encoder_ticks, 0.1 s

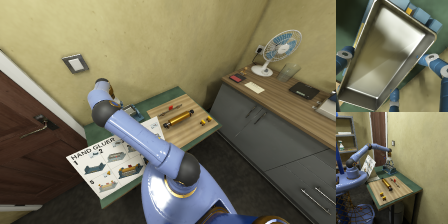R joints -34 60 -45 65 39 70 -15, 640 129 100, 0 -1 -100, 99 13 0, 98, tips 0 -72 145, 43 28 147, -38 28 147. Torso joints 580. Base. Camera 4 110 749, 53 -34 -77, -54 -84 0
1656,2731,1541,2782,2497,2842,1874,98,0,-72,145,43,28,147,-38,28,147,580,0,0,2048

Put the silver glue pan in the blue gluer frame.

1658,2753,1559,2802,2507,2798,1866,83,-2,-46,147,45,14,146,-35,9,145,580,0,0,2048
